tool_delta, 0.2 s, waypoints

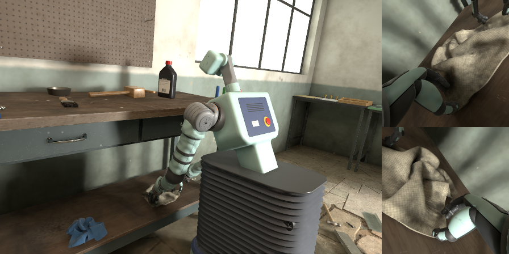R -22 821 1595, -5 100 2, -90 -5 43, 34, tips 13 16 105, 18 63 105, 4 62 105. L -151 820 1404, -3 100 4, 59 5 -80, 35, tips 13 -16 104, 18 -63 105, 3 -63 105. Base. Camera 1085, 2 23 97, 100 -9 0

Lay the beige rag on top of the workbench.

R499501502500500500501t500499499i500500500m500499500 L500500502500500500501t500500500i500500500m500500500 B500500500
